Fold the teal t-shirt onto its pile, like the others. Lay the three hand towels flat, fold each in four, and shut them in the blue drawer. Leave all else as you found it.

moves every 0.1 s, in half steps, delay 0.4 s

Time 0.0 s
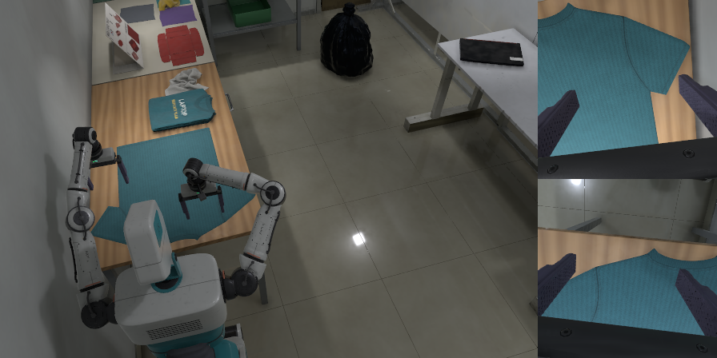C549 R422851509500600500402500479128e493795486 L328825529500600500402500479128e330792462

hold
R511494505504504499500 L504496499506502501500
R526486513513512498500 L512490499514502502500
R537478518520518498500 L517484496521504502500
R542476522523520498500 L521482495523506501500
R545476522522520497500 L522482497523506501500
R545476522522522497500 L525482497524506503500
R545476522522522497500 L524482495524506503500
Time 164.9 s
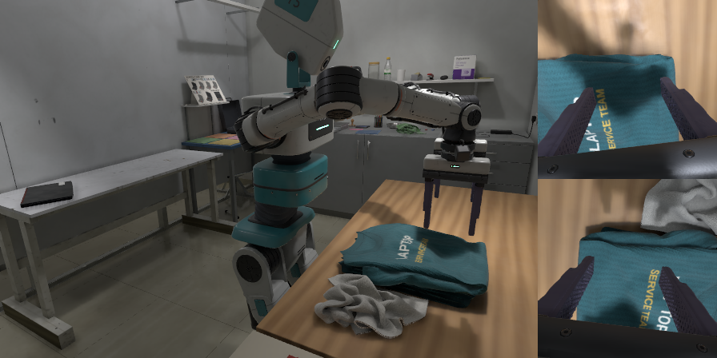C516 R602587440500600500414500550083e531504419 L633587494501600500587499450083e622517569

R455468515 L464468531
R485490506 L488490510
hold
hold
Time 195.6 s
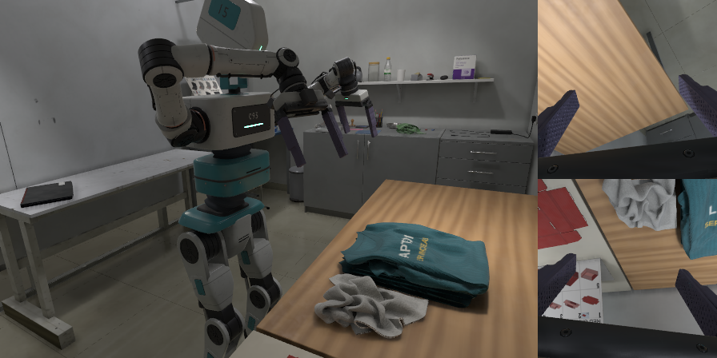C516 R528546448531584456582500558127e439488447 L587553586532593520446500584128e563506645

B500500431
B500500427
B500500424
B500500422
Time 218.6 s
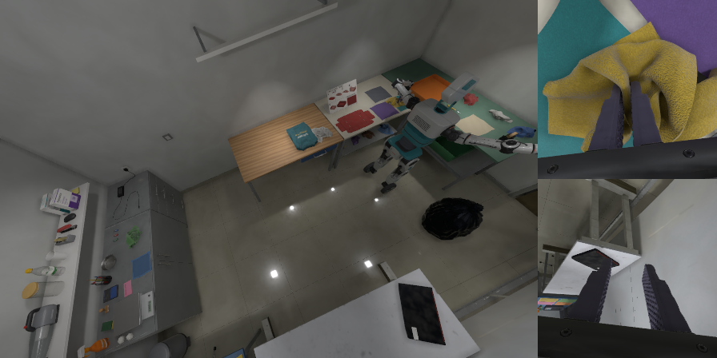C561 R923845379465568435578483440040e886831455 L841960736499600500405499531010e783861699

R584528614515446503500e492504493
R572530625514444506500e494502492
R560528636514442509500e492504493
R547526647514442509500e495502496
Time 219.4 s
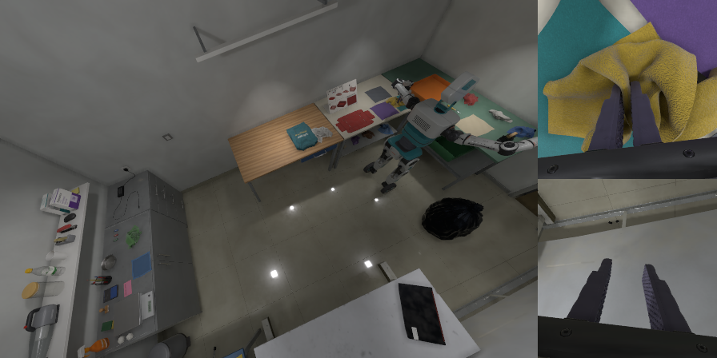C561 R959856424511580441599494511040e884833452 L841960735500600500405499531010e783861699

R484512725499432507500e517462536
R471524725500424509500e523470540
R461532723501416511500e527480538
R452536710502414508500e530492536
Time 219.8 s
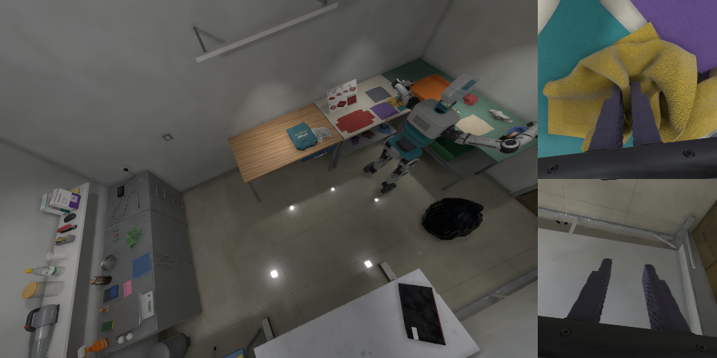C561 R964857466533582453583497555040e885829455 L841960735499600500405499531010e783861699

R444532687504418507500e529502530
R437528661504426507500e527506526
R433526636505436504500e524508524
R435522613505444504500e521510518
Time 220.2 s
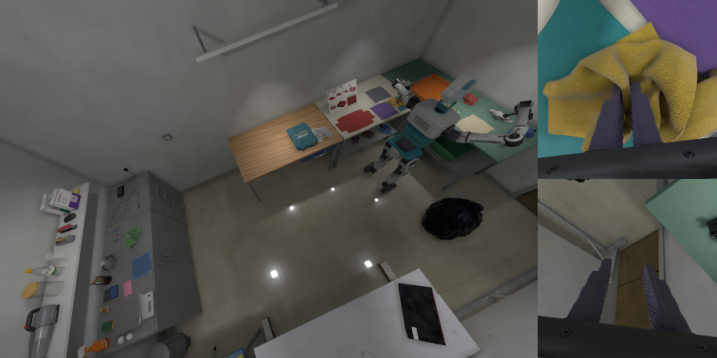C561 R957863514549584476539503592040e889822463 L841960736500600500405499531010e783861699

R439518590505452504500e517510516
R446514569504462503500e513508511
R458510549504472503500e509506509
R472506533504482503500e507506505
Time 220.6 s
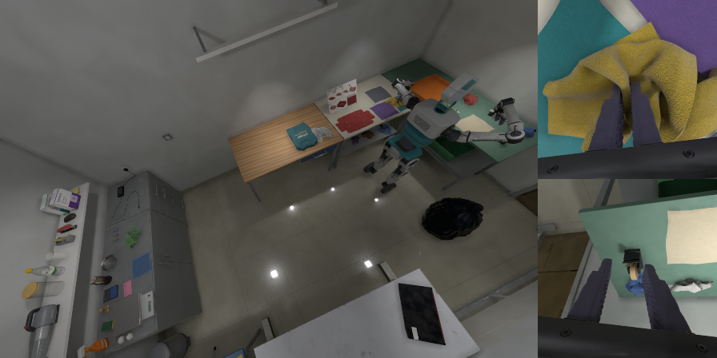C561 R943869546551586504488503599040e895822470 L841960735499600500405499531010e783861699

R486504516
hold
R500500500500498500500
hold
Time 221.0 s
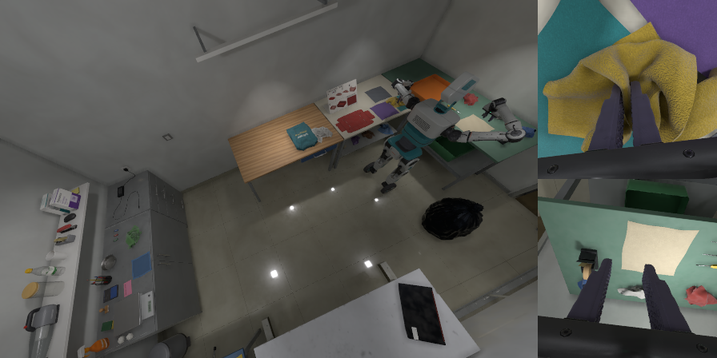C561 R932872560547586518463501593040e898824473 L841960735500600500405499531010e783861699

hold
L500480500
L500456500
L500446500
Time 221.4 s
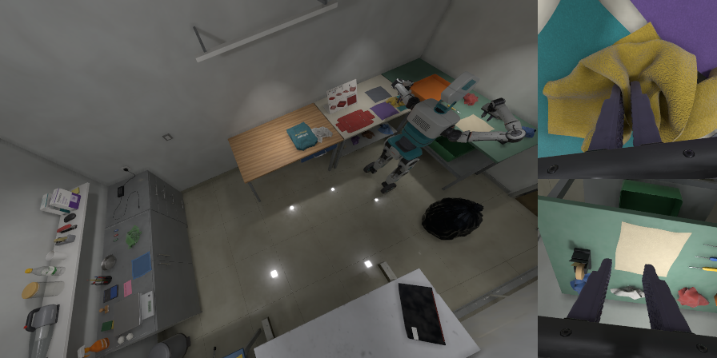C561 R931872561546586520461500592040e899824473 L841960735500600500405499531010e783861699

L500446500
L500446500
L500446500
L500446500
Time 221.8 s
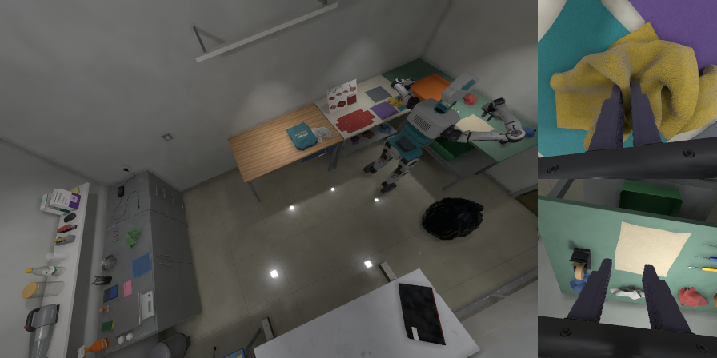C561 R931872561546586520461500592040e899824473 L841954736500600500405500531010e781860699

L500446500
L500444500
L502444499
L501444497
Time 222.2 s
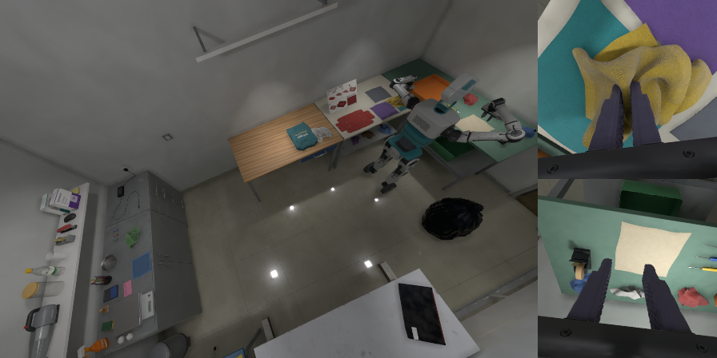C561 R931872561546586520461500592040e899824473 L841942736500600500405500531010e777860698

L499442498
L499442498
L500442496
L501442493
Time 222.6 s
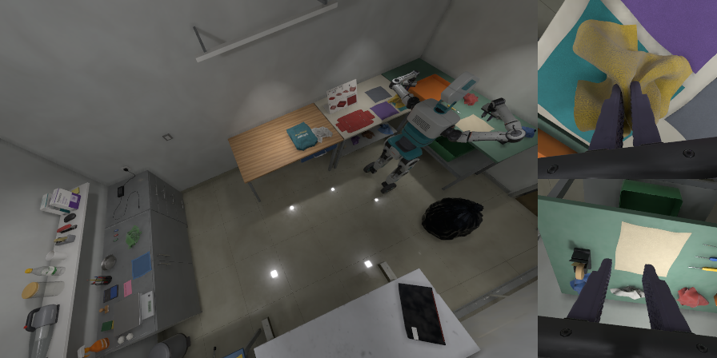C561 R931872561546586520461500592040e899824473 L841928735500600500405500531010e776858698

L500440491
L500440491
L499440489
L499438489
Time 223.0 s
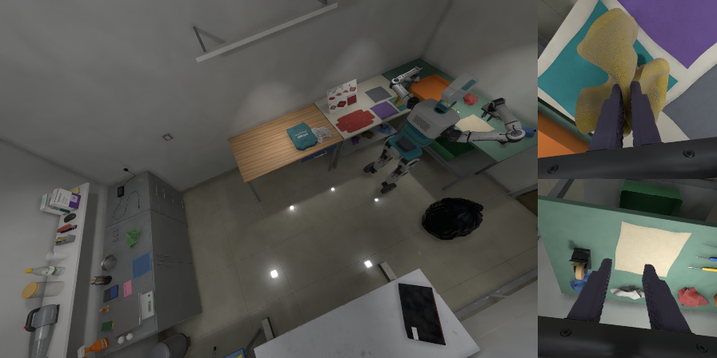C561 R931872561546586520461500592040e899824473 L841917735500600500405500531010e776858698

L501438488
L500438487
L498442488e512480501
L499464494e504482498
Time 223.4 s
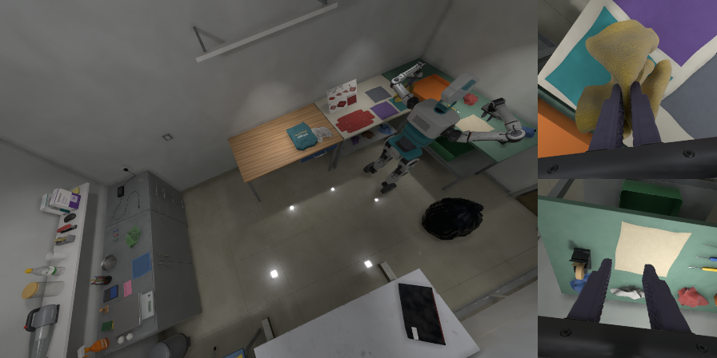C561 R931872561546586520461500592040e899824473 L840903733500600500405500531010e776856698

L499488498e499490498
L500500500
hold
hold
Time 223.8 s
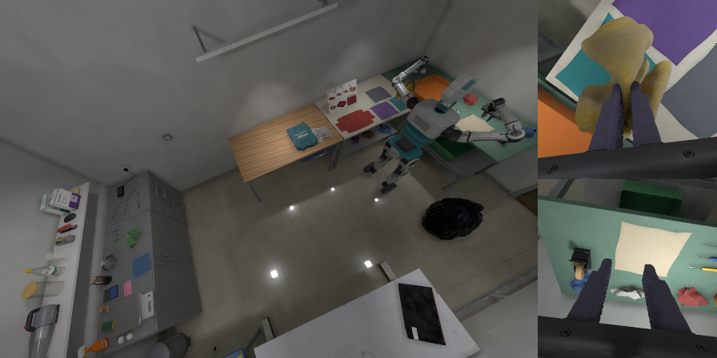C561 R931872561546586520461500592040e899824473 L840890730500600500405500531010e779852698

hold
hold
hold
hold
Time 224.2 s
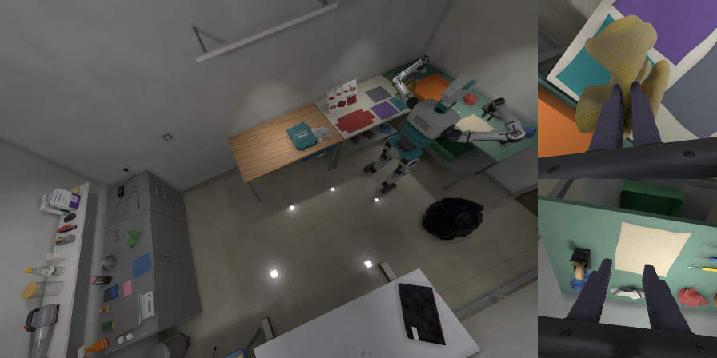C561 R931872561546586520461500592040e899824473 L840890730499600500405499531010e779851698

hold
hold
hold
hold
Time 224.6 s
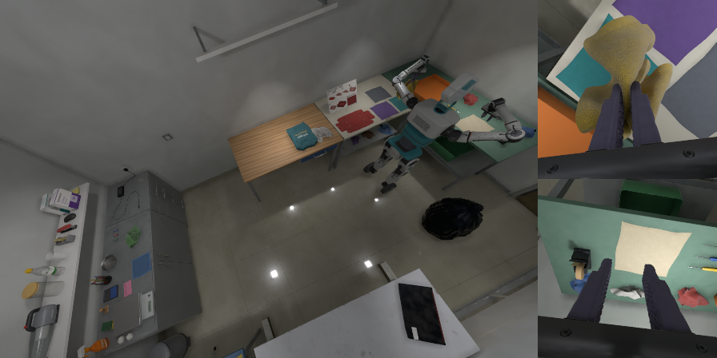C561 R931872561546586520461500592040e899824473 L840890730500600500405499531010e779851698

hold
hold
hold
hold
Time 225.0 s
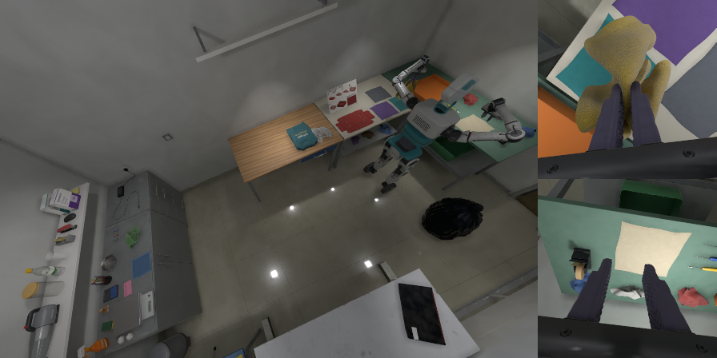C561 R931872561546586520461500592040e899824473 L840890730499600500405499531010e779851698

hold
hold
hold
hold
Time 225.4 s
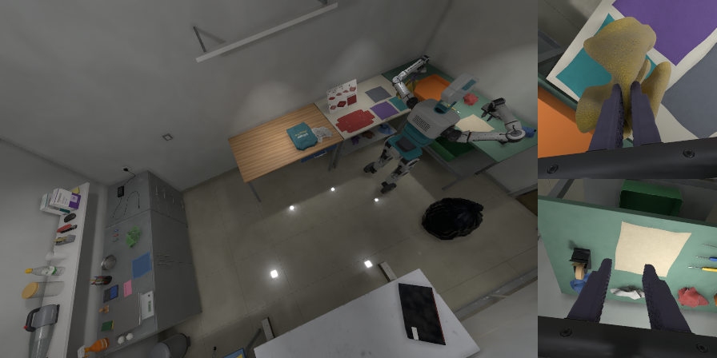C561 R931872561546586520461500592040e899824473 L840890730499600500405499531010e779851698

hold
hold
hold
hold
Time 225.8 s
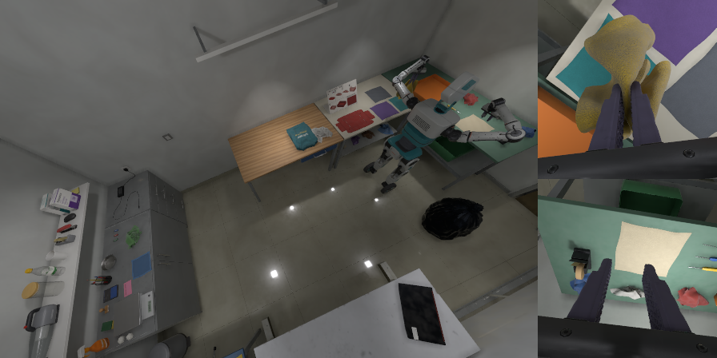C561 R931872561546586520461500592040e899824473 L840890730500600500405499531010e779851698

hold
hold
hold
hold
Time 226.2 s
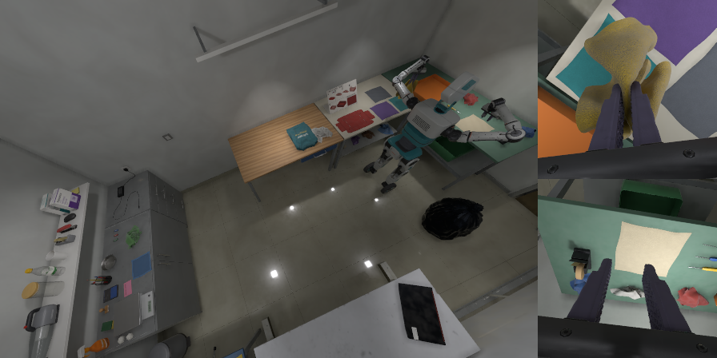C561 R931872561546586520461500592040e899824473 L840890730500600500405499531010e779851698

hold
hold
hold
hold
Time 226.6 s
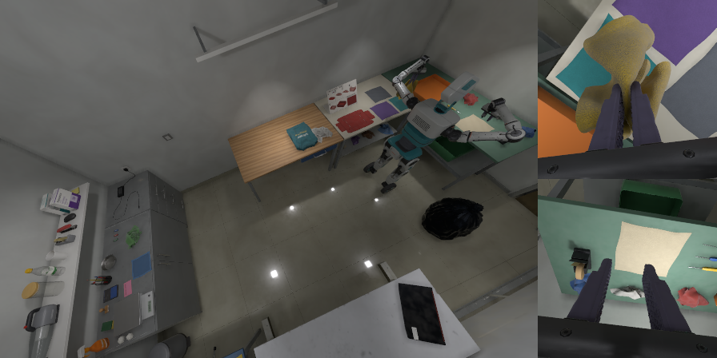C561 R931872561546586520461500592040e899824473 L840890730500600500405499531010e779851698

hold
R500500500500500500505 L508484480505506497500
R500500500500500500510 L517468459509512495500
L521460453511514494500
R500500500500500500514 L522464452508516494500
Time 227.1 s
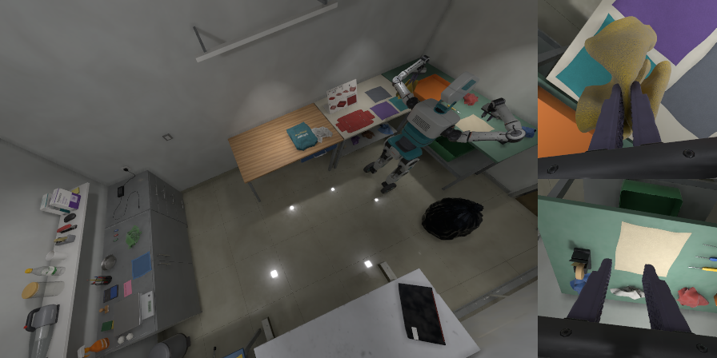C561 R931872561546586520461500592040e899824473 L840890730500600500405499531010e779851698

L522466450508516494500
R500500500500500500505 L520468451508514494500
L522468450509514495500
R500500500500500500505 L523468450509516495500
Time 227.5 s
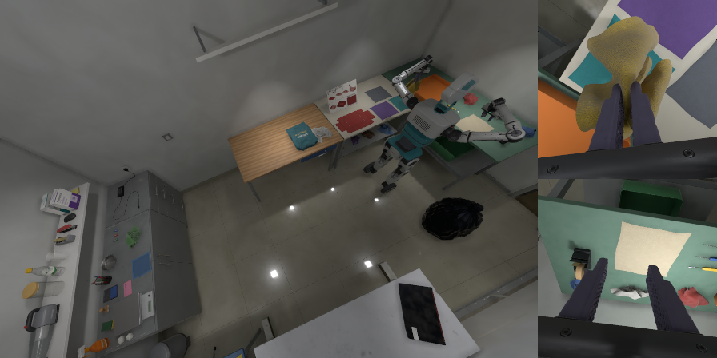C561 R931872561546586520461500592055e899824473 L844884722503600507408500539010e778851698

L525470449509516495500
R500500500500500500505 L524474447508516494500
L524476447508516494500
R500500500500500500505 L524478447508516494500
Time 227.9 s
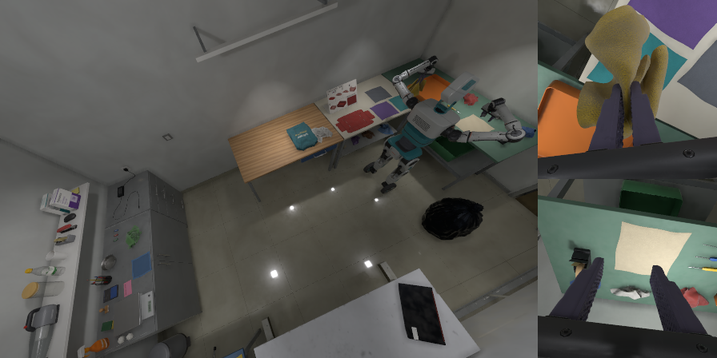C561 R931872561546587520461500592065e899824473 L848877711508599514413501549010e778850698

L526478446508514494500e512476498
R500500500500500500505 L529480444508514494500e514472497
L530482441505516493500
R500500500500500500505 L531482443505518493500
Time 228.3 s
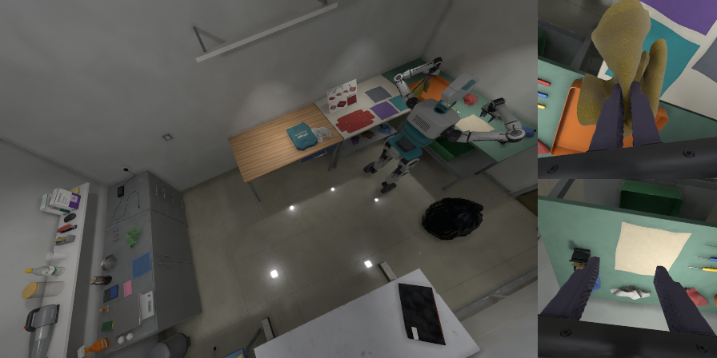C561 R931872561546587519461500592075e899824473 L854871699515597519419501559010e781846698

L534482444507516492500
R500500500500500500505 L536482443507516492500
L537484440505516493500
R500500500500500500505 L539486441505516493500
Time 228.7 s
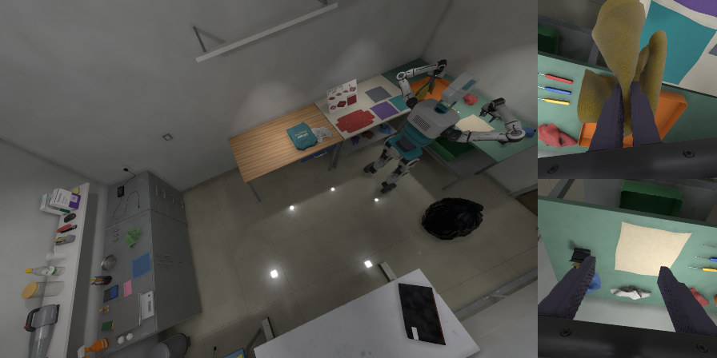C561 R931872561546587519461500592085e899824473 L860867687522595523426501567009e785841697

L542486442505516493500e532466488
R500500500500500500505 L541486440505516493500
L543488439507516492500
L540492443507516492500
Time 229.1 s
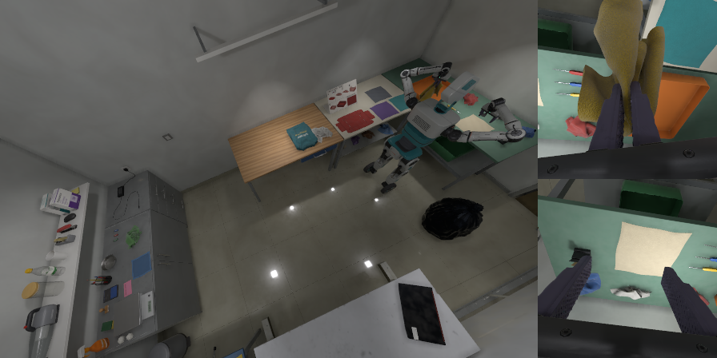C561 R931872561546587519461500592095e899824474 L868863674530592525434501575009e792835696

L524496465
L508498489499504498500
hold
hold
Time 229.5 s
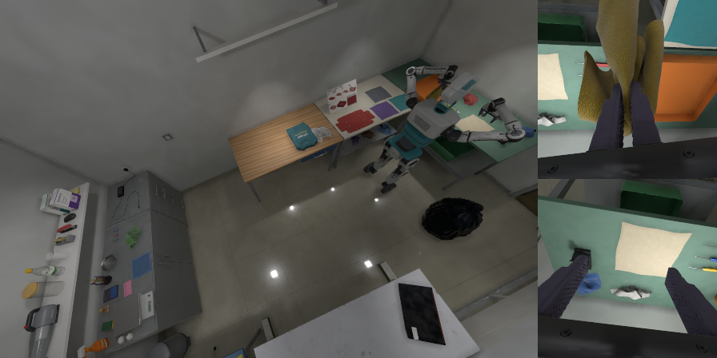C561 R931872561546587519461500592100e899824474 L877860661537589526443500582009e800827693

hold
L500500500502502499500
hold
R499500498 L500498500
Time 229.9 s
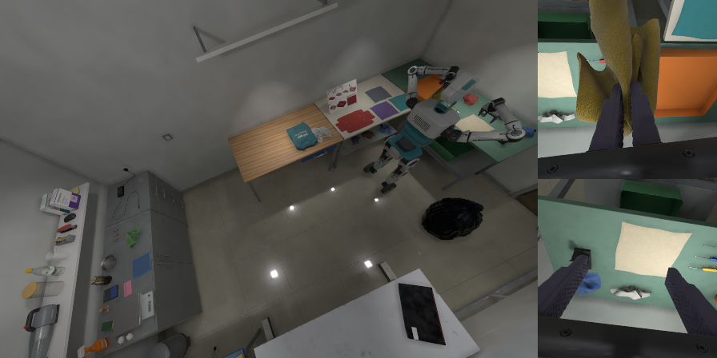C561 R931872561546587519461500592100e899824474 L879860658539588525445500584009e803826692

hold
hold
hold
hold
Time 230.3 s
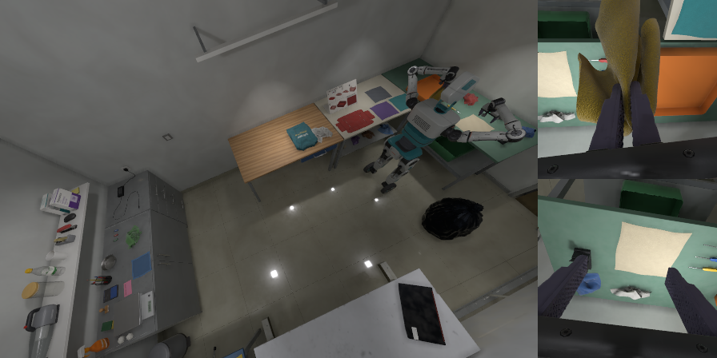C561 R931872561546587519461500592100e899824473 L879860658540588525446500584009e803826692

hold
B500500502
B500500505
B500500509
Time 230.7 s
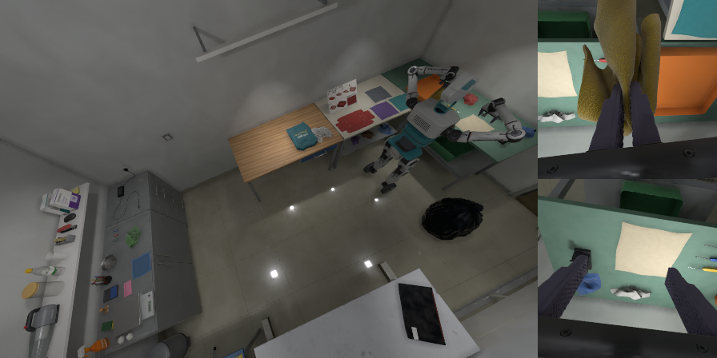C561 R931872561546587519461500592100e899824473 L879860658540588526446500584009e803826692

B500500513
B500500516
B500500520
B500500524
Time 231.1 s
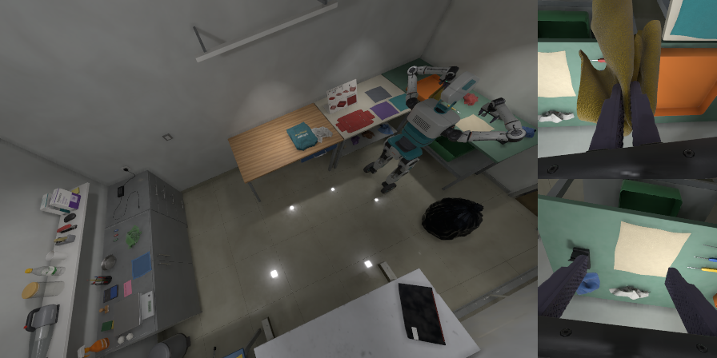C561 R931872562546587520460500592100e899824474 L878860659539588526445500584009e802826692

L498500501 B500500527
R501500502 B500500530
B500500534
B500500538
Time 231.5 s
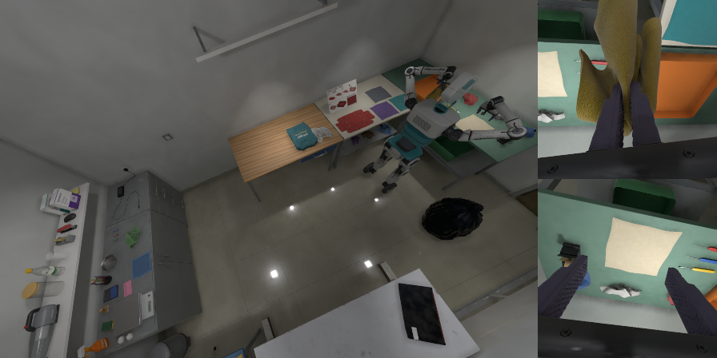C561 R931872570545587523454500589100e905824480 L872860663538588528440500580009e793826691

R498500501 L500500500500498500500 B500500541
B500500544
B500500547
B500500551
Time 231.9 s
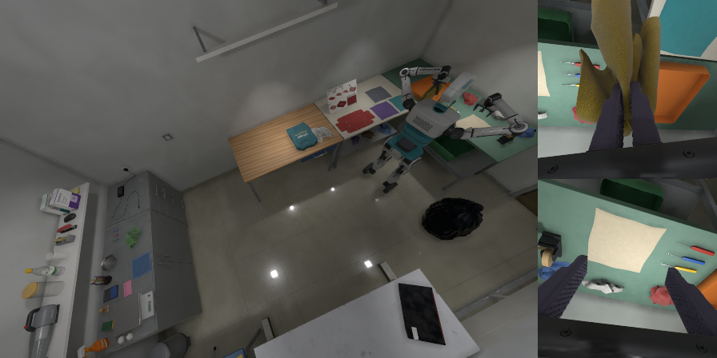C561 R930872581542587526447500585100e911824488 L863860669535588531433500575009e784826690

L498500501 B500500554
B500500556
B500500559
R500500500 B500500562
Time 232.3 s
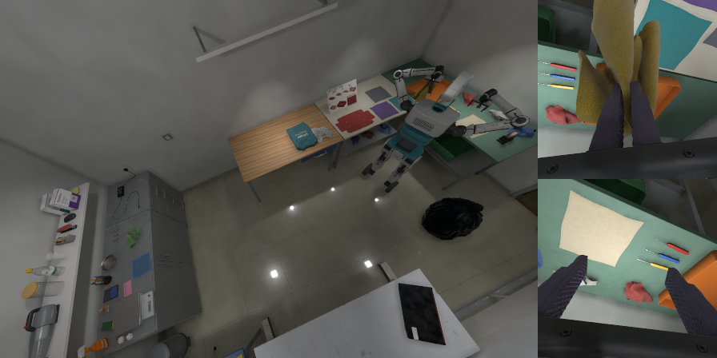C561 R926872598538587532435500576100e920824503 L847860676531588536423500564009e767826686

B500500564
B500500566
B500500569
B500500572
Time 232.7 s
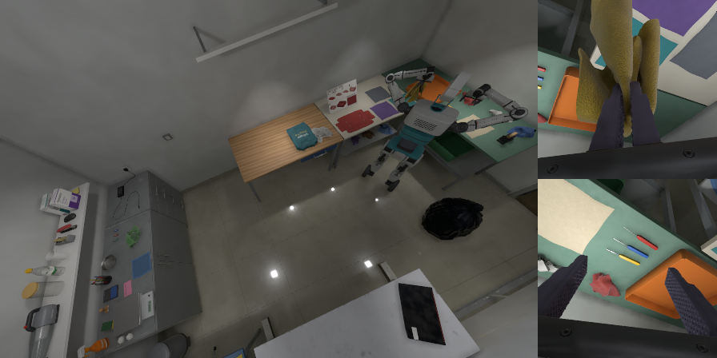C561 R918872619532587538423500564100e928824523 L827860681524588541413500550009e746826677

R498500501 B500500573
B500500575
B500500577
B500500579
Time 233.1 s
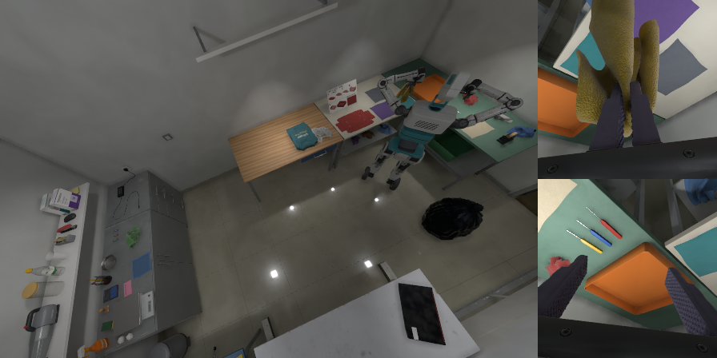C561 R904872640524587544411500546100e934824549 L802860683515588545405500531009e724826662

B500500580
B500500581
L499500498498498501500 B500500583
B500500584
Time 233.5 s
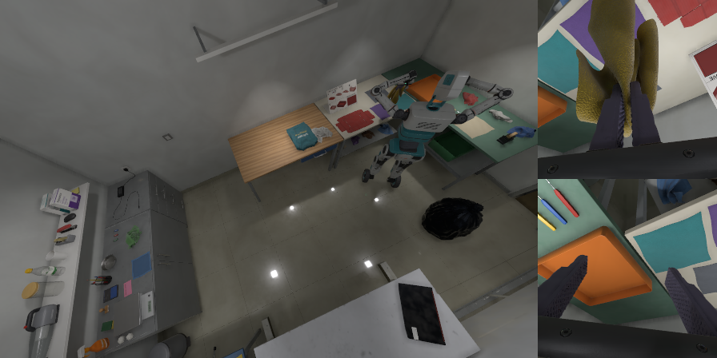C561 R883872661513587548403500525100e933824578 L774860678504588547400500508009e703826641

B500500585
B500500585
B500500586
B500500587
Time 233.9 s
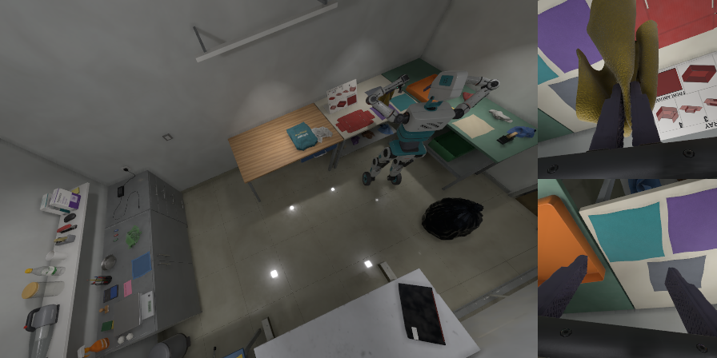C561 R856872677500587550400500500100e925824609 L746860666492588546402500482009e687826613

B500500587
B500500587
L500498500 B500500587
B500500587
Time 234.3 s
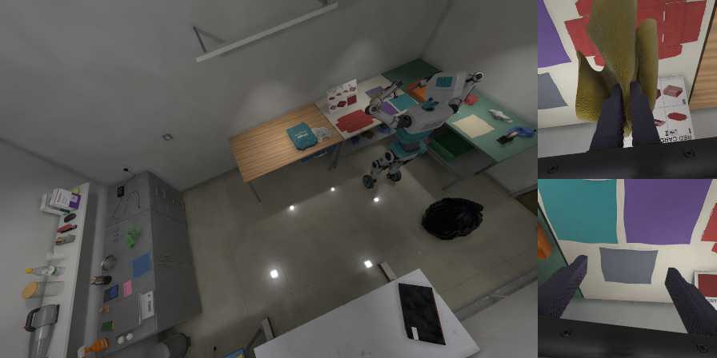C561 R824872686487587548404501473100e909824639 L721860646480588542410500457009e678826580

B500500586
B500500585
B500500585
B500500584
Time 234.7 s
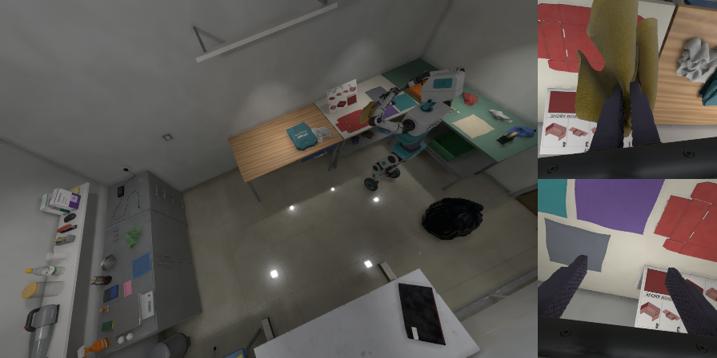C561 R791872686475587543414501449100e885824663 L701860621470588535424500435009e678826545

B500500583
B500500582
B500500581
B500500580
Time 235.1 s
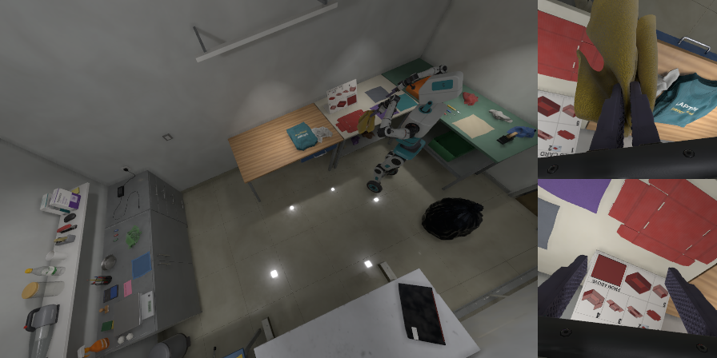C561 R755872676463587534433501426100e848824683 L689860587461588525447500415009e691826504

B500500578
B500500576
B500500574
B500500572
